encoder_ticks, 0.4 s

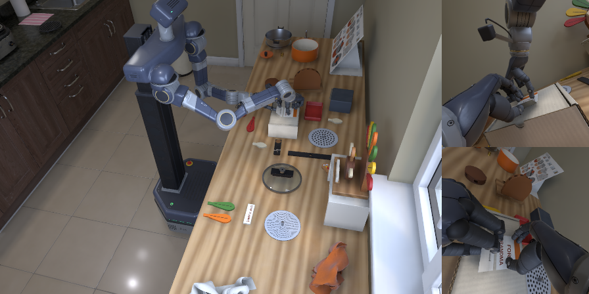R joints 2 68 -51 48 68 -69 -35, 622 56 99, 1 2 -100, 39 92 2, 42, tips 16 19 123, 24 77 125, 6 76 124, -10 40 66, -22 39 59. L joints -12 6 -26 101 -69 -50 73, 548 50 116, 77 3 -64, -62 -18 -76, 16, tips 17 -31 124, 24 -62 125, 6 -62 125, -10 -41 66, -21 -39 60. Torso joints 558. Base. Camera 732 -1437 1279, -24 68 -69, 96 25 -8
2068,2824,1471,2594,2821,1267,1651,42,16,19,123,24,77,125,6,76,124,-10,40,66,-22,39,59,1909,2116,1752,3194,1263,1482,2874,16,17,-31,124,24,-62,125,6,-62,125,-10,-41,66,-21,-39,60,558,0,0,2048

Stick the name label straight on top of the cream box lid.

2067,2820,1466,2590,2816,1269,1654,55,14,10,124,24,79,126,6,82,126,-10,41,67,-21,39,59,1908,2119,1752,3194,1266,1478,2871,16,15,-32,124,24,-62,126,6,-63,125,-10,-41,65,-21,-40,60,558,0,0,2048
